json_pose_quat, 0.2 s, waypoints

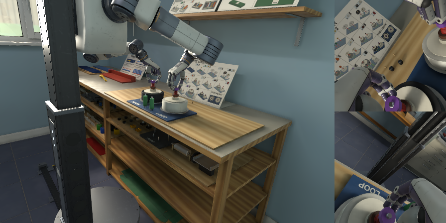R 433 -96 953, 1 0 -100, -99 13 -1, 24, tips 15 28 124, 23 68 126, 6 67 125, -10 40 64, -22 39 58. L 431 115 952, -1 1 -100, -89 45 1, 27, tips 15 -26 124, 23 -68 125, 6 -68 125, -10 -40 66, -21 -39 59. Base. Camera -333 -915 1208, 62 71 -33, 77 -64 5
{"right": {"position": [0.433, -0.096, 0.953], "rotation": [0.004, -0.661, 0.751, -0.001], "gripper": 0.024, "thumb": [0.015, 0.028, 0.124], "index": [0.023, 0.068, 0.126], "middle": [0.006, 0.067, 0.125], "ring": [-0.010, 0.040, 0.064], "little": [-0.022, 0.039, 0.058]}, "left": {"position": [0.431, 0.115, 0.952], "rotation": [0.002, 0.523, -0.852, -0.005], "gripper": 0.027, "thumb": [0.015, -0.026, 0.124], "index": [0.023, -0.068, 0.125], "middle": [0.006, -0.068, 0.125], "ring": [-0.010, -0.040, 0.066], "little": [-0.021, -0.039, 0.059]}, "base": [0.000, 0.000, 0.000]}

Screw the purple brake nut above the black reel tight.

{"right": {"position": [0.434, -0.097, 0.953], "rotation": [0.003, -0.659, 0.752, -0.002], "gripper": 0.008, "thumb": [0.017, 0.046, 0.119], "index": [0.023, 0.056, 0.123], "middle": [0.006, 0.057, 0.122], "ring": [-0.010, 0.040, 0.061], "little": [-0.020, 0.039, 0.056]}, "left": {"position": [0.431, 0.115, 0.953], "rotation": [0.004, 0.293, -0.956, -0.002], "gripper": 0.008, "thumb": [0.016, -0.046, 0.118], "index": [0.022, -0.057, 0.122], "middle": [0.006, -0.059, 0.121], "ring": [-0.010, -0.040, 0.063], "little": [-0.021, -0.039, 0.056]}}
